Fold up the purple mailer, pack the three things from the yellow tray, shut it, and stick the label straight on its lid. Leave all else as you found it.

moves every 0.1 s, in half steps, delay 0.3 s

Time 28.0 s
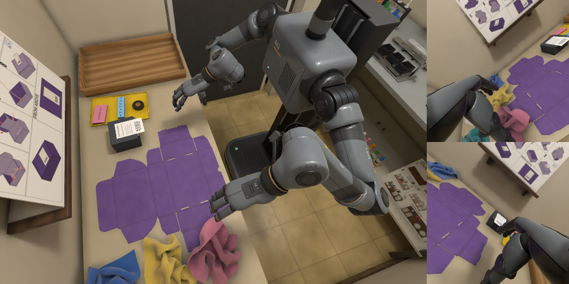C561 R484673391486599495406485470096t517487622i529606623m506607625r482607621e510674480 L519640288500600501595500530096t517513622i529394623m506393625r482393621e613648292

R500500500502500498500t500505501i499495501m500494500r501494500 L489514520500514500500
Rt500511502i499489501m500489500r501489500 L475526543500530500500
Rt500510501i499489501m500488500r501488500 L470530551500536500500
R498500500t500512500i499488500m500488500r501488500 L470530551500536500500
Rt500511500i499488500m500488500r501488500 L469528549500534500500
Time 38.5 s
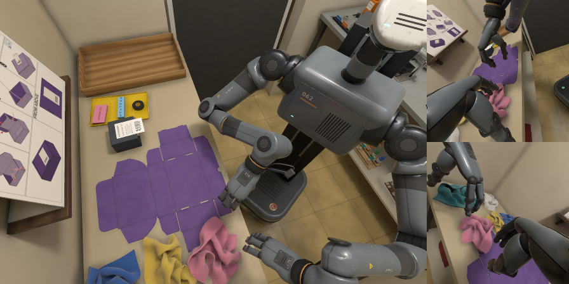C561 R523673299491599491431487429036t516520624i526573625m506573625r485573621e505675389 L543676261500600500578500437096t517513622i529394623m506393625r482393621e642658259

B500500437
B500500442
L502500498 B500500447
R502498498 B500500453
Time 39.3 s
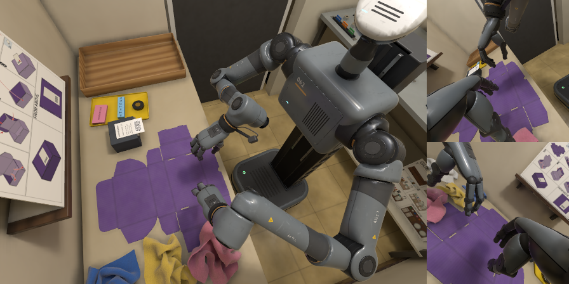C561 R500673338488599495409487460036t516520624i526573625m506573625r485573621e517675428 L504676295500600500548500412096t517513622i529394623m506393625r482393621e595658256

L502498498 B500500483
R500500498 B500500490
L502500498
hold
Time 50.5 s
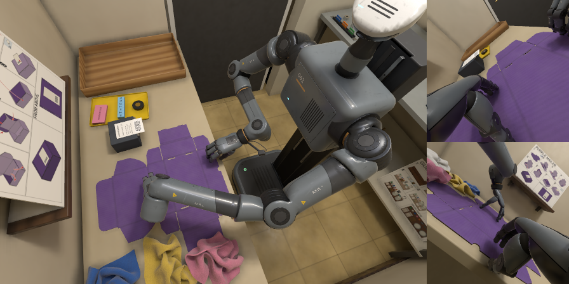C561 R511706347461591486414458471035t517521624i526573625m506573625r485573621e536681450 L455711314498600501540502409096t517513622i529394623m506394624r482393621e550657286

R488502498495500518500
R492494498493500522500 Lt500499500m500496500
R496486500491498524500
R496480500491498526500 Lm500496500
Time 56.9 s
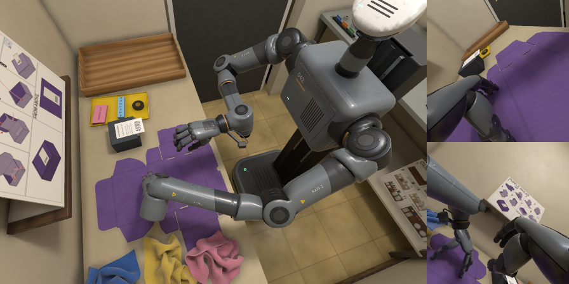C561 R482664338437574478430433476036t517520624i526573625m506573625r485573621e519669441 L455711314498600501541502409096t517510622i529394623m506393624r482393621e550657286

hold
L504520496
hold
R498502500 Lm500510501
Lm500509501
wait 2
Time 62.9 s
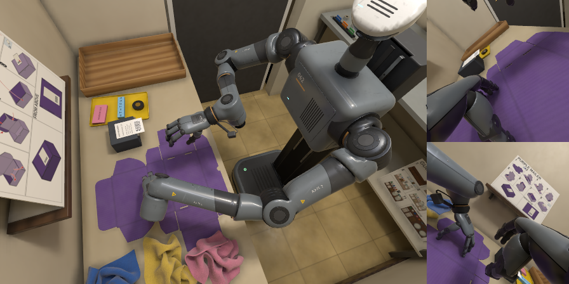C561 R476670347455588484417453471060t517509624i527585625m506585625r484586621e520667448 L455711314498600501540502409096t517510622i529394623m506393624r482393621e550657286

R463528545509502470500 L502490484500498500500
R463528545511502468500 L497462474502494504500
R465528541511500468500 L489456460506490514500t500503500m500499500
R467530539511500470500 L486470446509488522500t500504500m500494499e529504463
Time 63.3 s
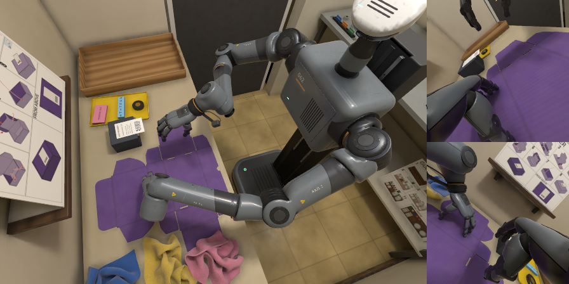C561 R469676357478597492408476468067t517505624i527589625m506589625r484589621e521663454 L455711314498600501540502409096t517509622i529394623m506392624r482393621e550657286

R465542539507500478500 L482482443511486526500t500504500m500493499
R461556539504500488500 L480484441513484526500
R459570537502502494500 L480488441513484526500
R463574529e510508508 L482490445513486524500
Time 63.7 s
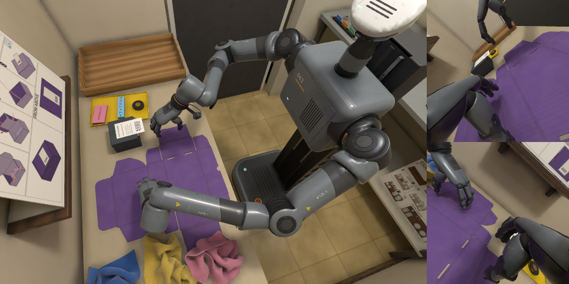C561 R462683367502600501406502467067t517505624i527589625m506589625r484589621e519660455 L452704306488599505546510412096t517511622i529394623m506398626r482393621e555658280

R476562515 L489506466508492516500
R490546504 L496524486
R498538500500500502500 L500532500
R500536500 L500530504
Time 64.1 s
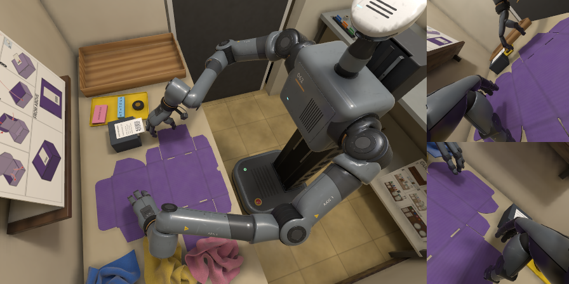C561 R453697374509600502406509468067t517505624i527589625m506589625r484589621e521661457 L447700293469594512552528419096t517513622i529394623m506393625r482393621e560660275

R502522500 L500518512
R504506500 L501506520
R506500502 L501500526
R508500504 L503500528
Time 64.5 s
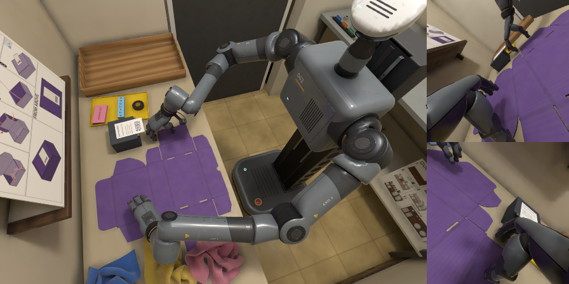C561 R452707375509600503406509468067t517505624i527589625m506589625r484589621e523664456 L447706292466593513552530420096t517513622i529394623m506393625r482393621e560662277

R512500512m500500499 L511500526
R521500521 L519500525
R525498525 L525500527
R525498525 L525500529
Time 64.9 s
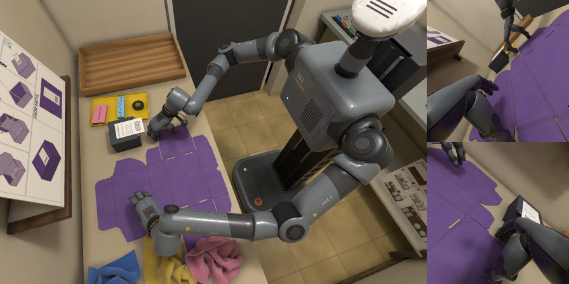C561 R453708375508600502406509468068t517505624i527589625m506589625r484589621e523664457 L447707297466593513552530420096t517513622i529394623m506393625r482393621e561664278

R523500525 L523502527
R523502525 L523502527500500498500
R525502525 L523502527
R523498523t500501500i500498500m500497501r500498500 L523498525
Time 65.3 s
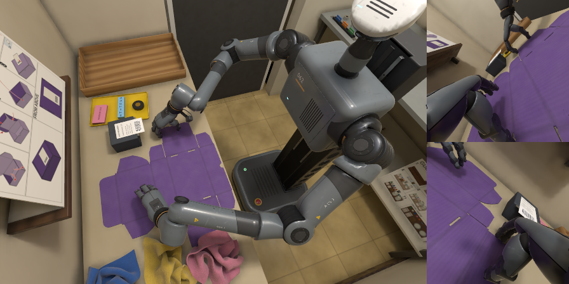C561 R458707380508600502406508468068t517505624i527589625m506589624r484589621e527664463 L451707303466593513552530420096t517513622i529394623m506393625r482393621e567668276

R512484516t500504500i500496500m500500501r500495500 L512486516
R502468506i500496500 L502474502t501499500
R496460498t500503500i500496500m500501500r500495500 L498468496
R496462496t500503500i500496500r500496500 L500468494
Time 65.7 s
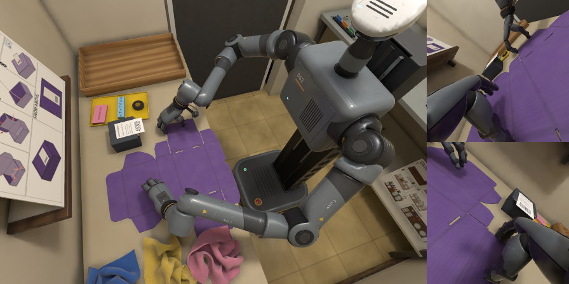C561 R463707385508600502406508468067t517505624i527589625m506588624r484589621e532663469 L456707309467593513553530420096t516513622i529394623m506393625r482393621e571671275

R498478498t500503500i500496500 L500478496t500501500
Rt500503500
Rt500506500i500497500m500497500
Rt500501500i500499500m500498500
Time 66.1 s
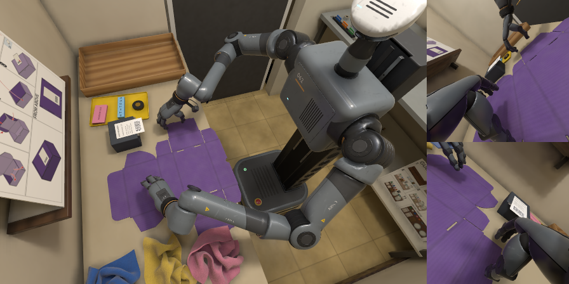C561 R463700386508600502406508468061t517509624i527583625m506589625r484582621e531660470 L457700309467593513553530420096t517512622i529394623m506393625r482393621e571670274

Rm500495500
Rt500499500i500501500m500495500
R502498500t500503500i500499500m500499500 L502500500
R504496502t500500499i500501500m500498500
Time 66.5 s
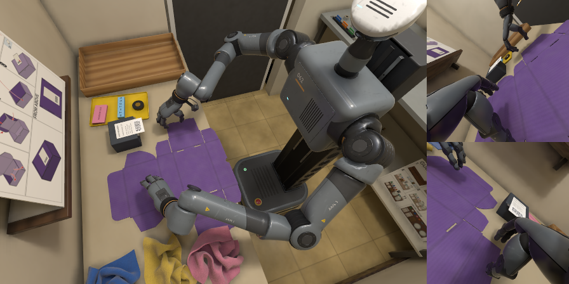C561 R463699386508600503406509468054t517513624i527580625m506587625r484581621e530660470 L456699309467593513553530420096t517513622i529394623m506393625r482393621e571669273

Rt500499500
Rm500498500 L500500500
hold
hold
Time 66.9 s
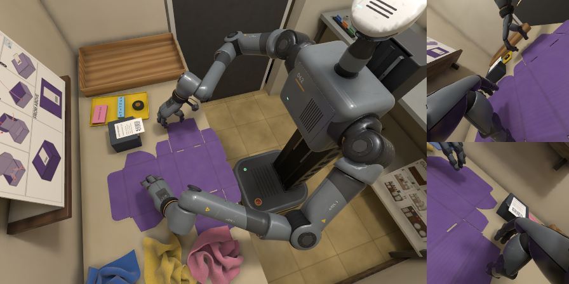C561 R463698386508600503406509468052t517514623i527580625m506583625r484581621e530659470 L457699309467593513553530420096t517513622i529394623m506393625r482393621e571670273

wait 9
B493500499
B480500499
B471500500
B473500500
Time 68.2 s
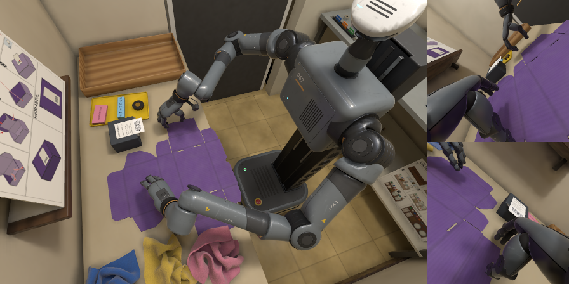C561 R463698386508600503406509468053t517512624i527581625m506582625r484581621e530659470 L457699309467593513553530420096t517513622i529394623m506393625r482393621e571670273

R504496500 B485500500
hold
hold
hold
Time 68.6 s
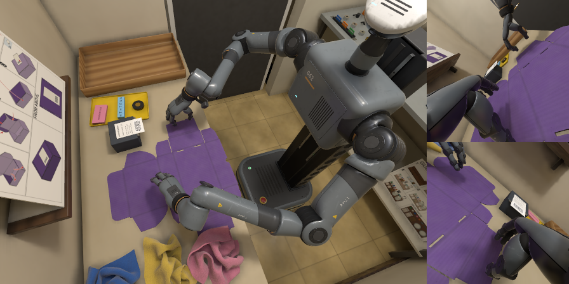C561 R474698390508600502406508468053t517512624i527581625m506582625r484581621e540659473 L467699312466593513552530420096t517513622i529394623m506393625r482393621e581670276

hold
hold
hold
hold
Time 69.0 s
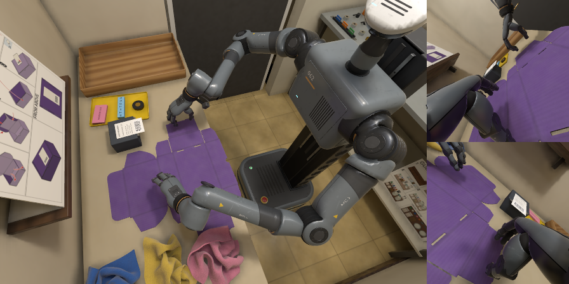C561 R473699389509600503406509468053t517512624i527581625m506582625r484581621e541660473 L466700312467594513553530420096t517513622i529394623m506393625r482393621e582670277

hold
hold
hold
hold
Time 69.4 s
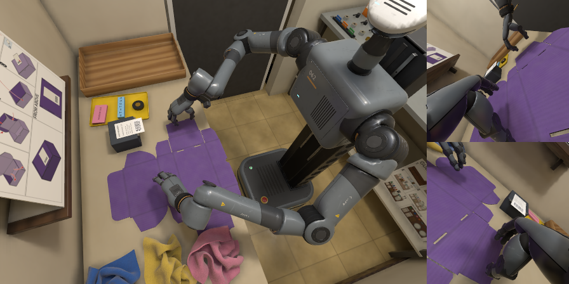C561 R474698390508600503406509468053t517512624i527581625m506582625r484581621e541659473 L467700312467593513553530420096t517513622i529394623m506393625r482393621e582670277

hold
hold
hold
hold
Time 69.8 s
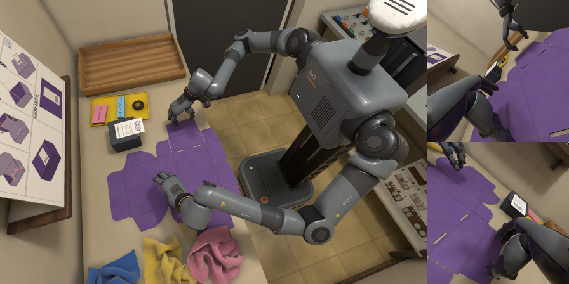C561 R474698390508600503406509468053t517512624i527581625m506582625r484581621e541659473 L467699312467593513553530420096t517513622i529394623m506393625r482393621e582670277

hold
hold
hold
hold
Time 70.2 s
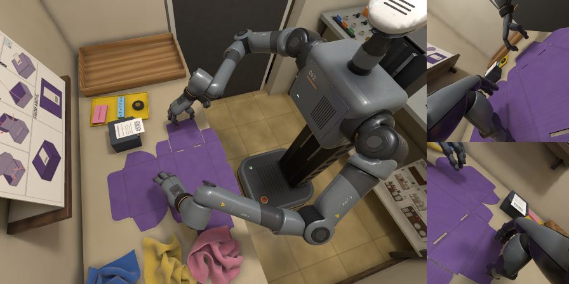C561 R474698390508600503406509468053t517512624i527581625m506582625r484581621e541659473 L467699312467593513553530420096t517513622i529394623m506393625r482393621e582670277

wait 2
R541496477496500514500t500504500i500496500m500495500r500495500 L494506514494506488500
R583492452491498530500t500505500i500495500m500494500 L489512530489514476500
R596490443489498536500i500495500m500494500r500495500 L489510536487516472500
R598492443489498534500t500504500i500495500m500496500r500496500 L489512534485516470500
R598492441487498534500t500500499i500499500m500499500 L487514534485516470500
R598494441487498534500t501508499i500495499m500497499 L489514532487514474500
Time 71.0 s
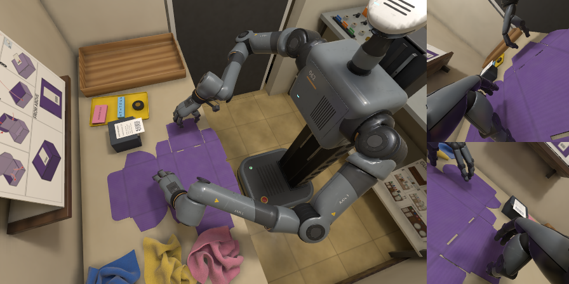C561 R482697384497600499405497468047t517515624i526578625m506578625r485577621e545662475 L466701315476596511551522417096t517513622i529394623m506393625r482393621e576666279

R598500443489498534500t500502500i500499500m500499500e537550477 L495520520492508484500
R598510445489498536500t500505500i500496500m500498500e537546473 L498528506
R592524447487498536500t499499500i500501500m500501500e541544473 L500532498
R581538452487498534500t500499500e539538475 L500530498
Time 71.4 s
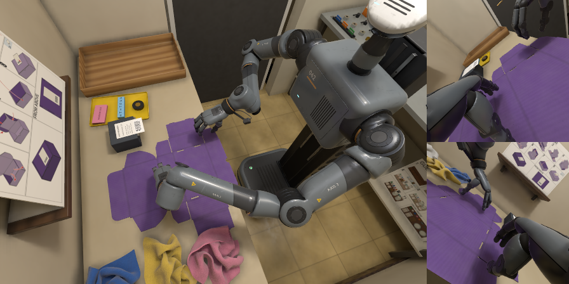C561 R502695372471595490410469469039t517519623i526574625m506574625r485574621e555673473 L465705322498600502543502410096t517513622i529394623m506393625r482393621e561657288

R549558469487498534500m500501500e528524485 L500520502
R518568483487498532500e514510494 Lm500499500
R502550494493496518500e504504498
L500512500
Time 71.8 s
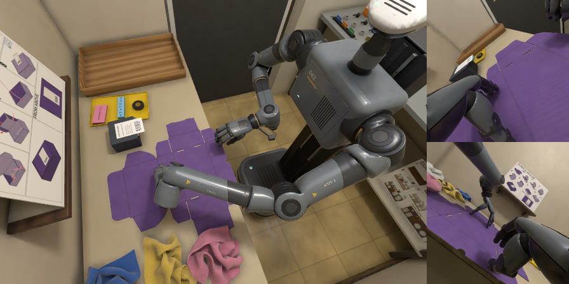C561 R521699361446582482422443473036t517521623i526572624m506573625r485574621e563683466 L464710323500600500542500409096t517513622i529394623m506394625r482393621e559657292

hold
R498500500 Lm500498501
hold
hold
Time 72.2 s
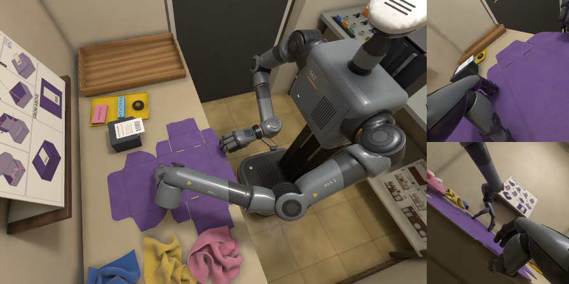C561 R523708358434572476433430476037t517520623i526573624m506574625r485573621e565684465 L464710323499600501542502409096t517513622i529394623m506394624r482393621e560657291

R496502500
Lm500498500
R496502500
Lm500497500
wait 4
R484500494500500502500 L500516500
R468500489498500504500 L500520500m500496501
R462502487498500504500 Lt499499500
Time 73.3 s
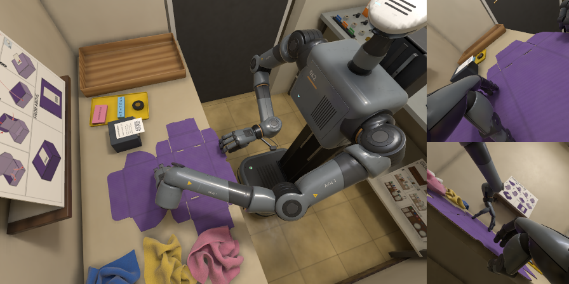C561 R523708358435572476432431476037t517520623i526573624m506574625r485573621e565684466 L464710323499600501542502409096t517513622i529394623m506394624r482393621e560657291

R466498489498500502500
R476480493
R484460494500500498500e486494496 Lm500497500
R484440494e482494497 L500520502
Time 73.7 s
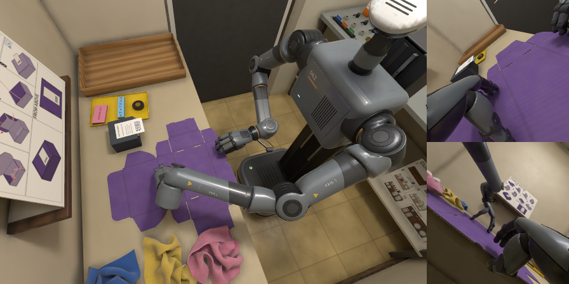C561 R518708356433570476434429476037t517520623i526573624m506574625r485573621e563685464 L465710323498600502542502409096t517513622i529394623m506393625r482393621e560658291

R476424493t500501500e482496493
R472420491e478496487
R470420489500500502500t500502500e473496483
R464424487t500503500e471496477 Lt500499500
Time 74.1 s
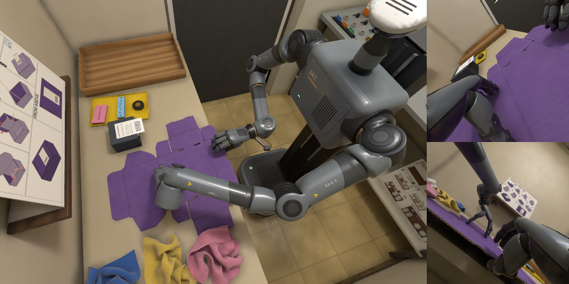C561 R514699355433570476434429476038t517519623i526573624m506574625r485573621e560684463 L464711323498600502542503409096t517513622i529394623m506393625r482393621e560658291

R456426485500502498500e465494471
R447430484500502496500t500504500 Lt501498500
R441434480502500496500t500504500
R435442478502500494500 Lt501497500
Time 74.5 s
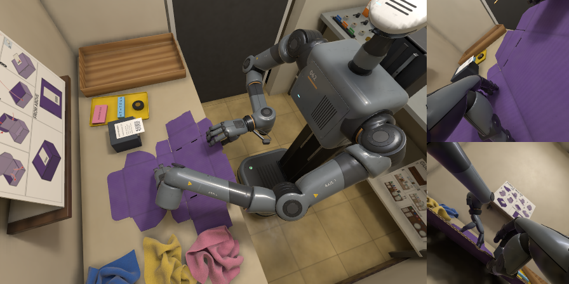C561 R507680353433570476434428476039t517518624i526573624m506574625r485573621e552682458 L464710323498600502542502409096t517513621i529394623m506393625r482393621e560657291

R435450480502500492500t500504500e455484461 Lt501496501
R458470487e469486477 Lt501496501
Rt501504499
hold
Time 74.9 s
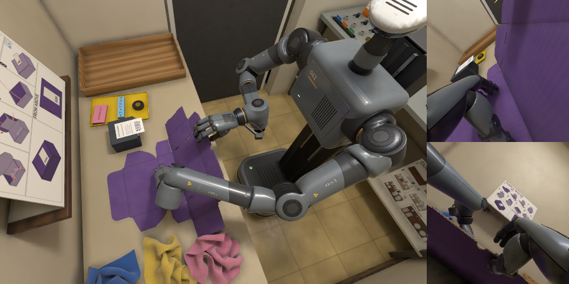C561 R494666348436573477431432475037t516520624i526573624m506574625r485573621e543680449 L464711323498600502542502409096t517512621i529394623m506392624r482393621e560657291

Lm500499501
hold
Rt500502500
Rt500501500
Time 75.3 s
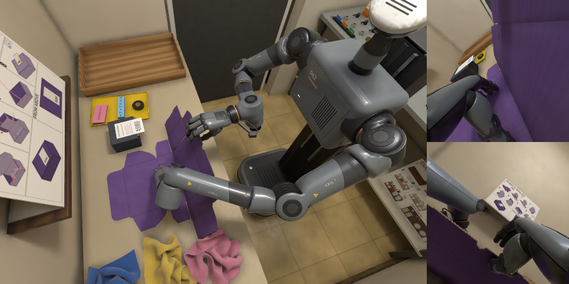C561 R492663347437574477431433475036t517521624i526573624m506574625r485573621e541679448 L464711323498600501542502409096t517511621i529394623m506392624r482393621e560657291

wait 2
Lm500499500
hold
R514520508
R545550517t500501499
R559570522e545518539 Lt500497500m500500501
R557580520t500500499e545512541
R547588519t500499500e545510537
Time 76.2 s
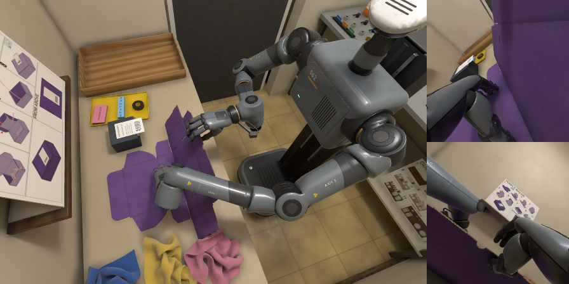C561 R493665348437574477430433475036t517521624i526573624m506574625r485573621e543680449 L464711323499600501542502409096t518511622i529394623m506392624r482393621e560657291

R538594515e543508533
R530596511502500496500t500500501e535506525 L502502504t500498501
R522598509504500492500t500500501e528504515 L506476508
R512574506e518504509 L519460517502500492500t499502501
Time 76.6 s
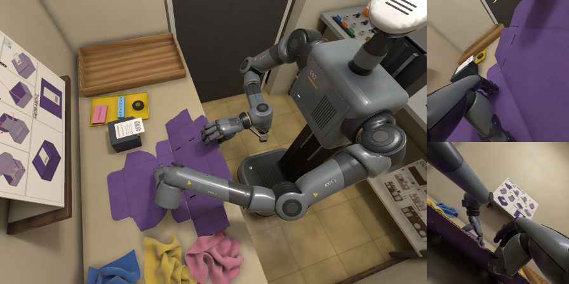C561 R506681352436574477431432475036t517521623i526573624m506574625r485573621e553683458 L464711323499600501542502409096t518510621i529394623m506392624r482393621e560657292

R506530504 L535460529510500486500t499504500m500501500
R504506500500500498500 L545472539513500482500
L545480541513500482500
L545484541513498482500t500501500
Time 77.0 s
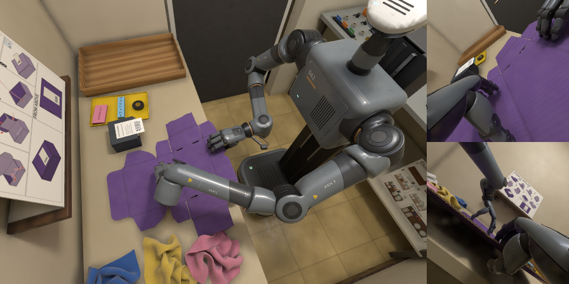C561 R510701354439576479428435475037t517520624i526573624m506574625r485573621e559684461 L466706325502600501542501409096t517509622i529394623m506392625r482393621e561657289

L545484541513498482500
L535498531510500486500
L514522514
L502538502
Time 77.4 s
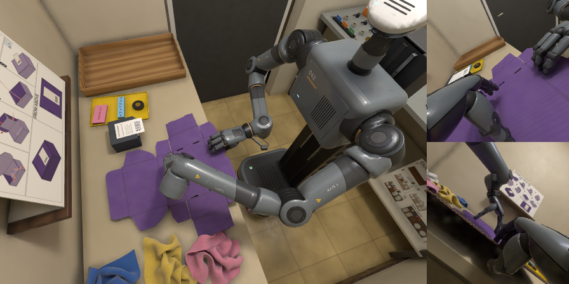C561 R511701354439576479428436475037t517520624i526573624m506574625r485573621e559684461 L477701334515598512543504410096t517513622i529394623m506393625r482393621e564660287

L500544500
R500500500 L500542500
L500540500
L500534498
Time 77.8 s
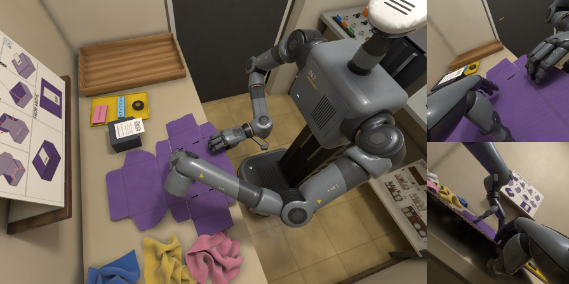C561 R511701354439577478428436475037t517520624i526573624m506574625r485573621e559684461 L481705338521596516543505410096t517513622i529394623m506393625r482393621e566664289

L502528496502500500500
Lt498497501
Rt500504499
Rt500505499 L502526496t497496501
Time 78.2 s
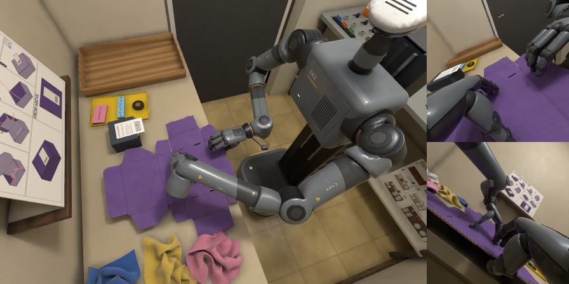C561 R512701355439576478428435475039t517518624i526573624m506574625r485573621e559684461 L481709339520597515543505410096t518515621i529394623m506393624r482393621e566664290

Rt500503499m500499500r500499500 Lt497495501
R502494492502498494500t500501500i500496500m500495500r500495500
R511490482506498484500t500501500m500495500r500495500 Lt497494502
R505480478506498484500t501501500i500496500m500495500r500495500 Lt496493502m500500501
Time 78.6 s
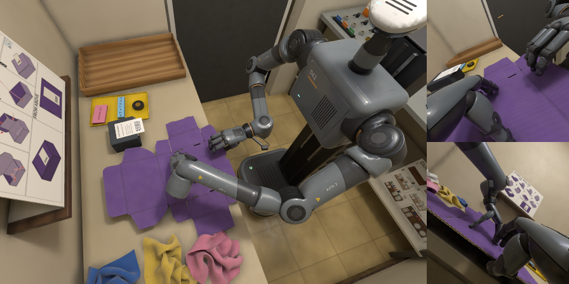C561 R512701355439576478428435475040t517517624i526573624m506574625r485573621e559684461 L481710339520597516543505410096t518516621i529394623m506393624r482393621e566665290

R487472482504500492500t501503500i500501500m500500499r500495500
R472470487t502513499i500497499m500499499r500497500 Lt496492502
R462472487t503526496i499491498m500496499
R457478483t504536491i499485496m500492498e473494483 Lt496492502
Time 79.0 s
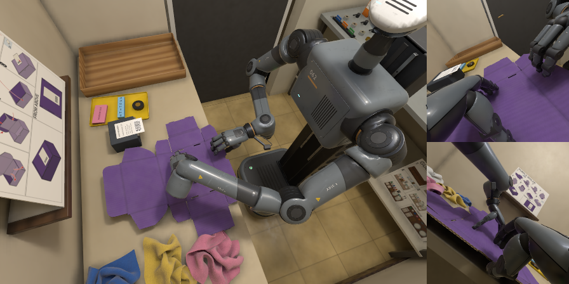C561 R514699352445581480424441472039t516514624i526569624m506569625r486568621e559686458 L481710339520597515543505410096t518516621i529394623m506393624r482393621e566665290

R453486483t504532491i499488497e471494483
R451494483t503526491i499489497m500491498r500497500e476496485 Lt496491503
R452500485t501511496i500495499m500494499r501493500e480496485
R454508485t498481507i501512504m500507503r500502500e484494486
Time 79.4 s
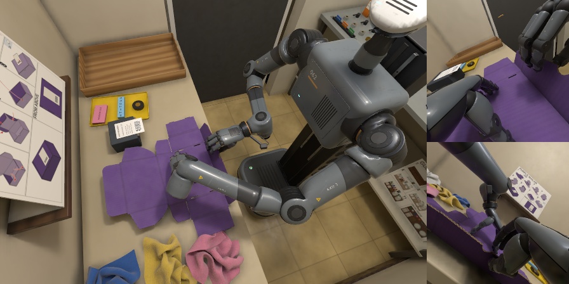C561 R506693349446582480423442472010t517533621i525558621m506563623r486565621e553685453 L481710339520597515544505410096t517515621i529394623m506392624r482393621e566665290

R454516487t499482506m500510503e486494488 Lt497492502m500502500r500502501
R460524487t499485504
R464528489 Lm500502500r500503501
R472522493t500499500 Lm500502500
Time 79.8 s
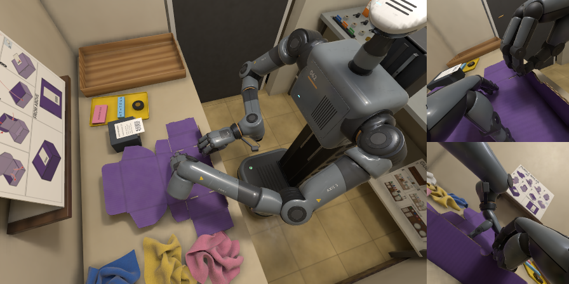C561 R498692346446582480423442472000t518541619i524557622m506559622r486562621e550684451 L481710338519597516544506410096t516513622i529394623m506391625r482391620e566665290

R486512496 Lt498492502
R510490504t500495500i501505500m500505500r500505500 Lr500504501
R534462513t500490500i501511500m500511500r499510500 Lt498491502
R545460517502500492500t500485500i501515500m500515500r499514500e506500510 Lr500504502
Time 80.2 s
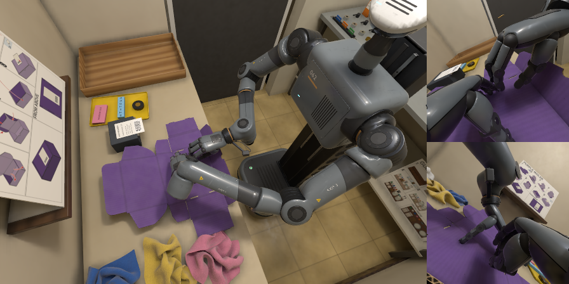C561 R491697343446582480423442472024t517527623i525566625m506567625r486567621e548684449 L481710338519597516544506410096t516514622i529394623m506393625r482392620e566665290

R540478515507500480500t500483500i502517500m500516500r499516500 Lt498490503
R528498509511500472500m500512500r499513500
R518512503513502468500t500493500 Lm500500501
R508520498513502466500 Lm500499500r500505501
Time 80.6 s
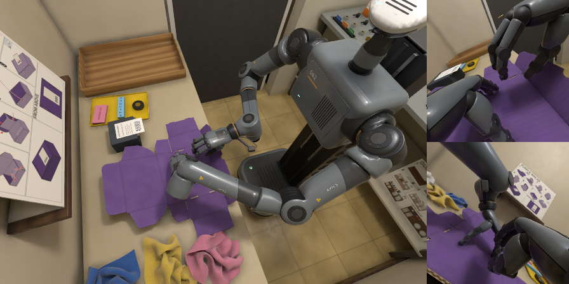C561 R498691346448583480422444472043t517517624i526577625m506577625r485576621e550684450 L481710338519597516543506410096t517514621i529394623m506393624r482392620e566665290

R498526494511500466500
R492530492511500468500e483500470
R492530490513500468500e481498467 Lr501506502
R490530490513500466500e487498464
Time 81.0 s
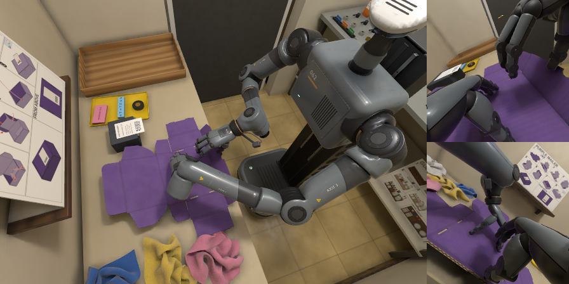C561 R504693347468594489412466468067t517505624i527588625m506589625r484589621e550686446 L481710338519597516543507410096t517513622i529394623m506394625r482392621e566665290

R492530490511500466500e489498464
R494536492507500476500 Lm500499500
R496546498
R496538500 Lr501507502
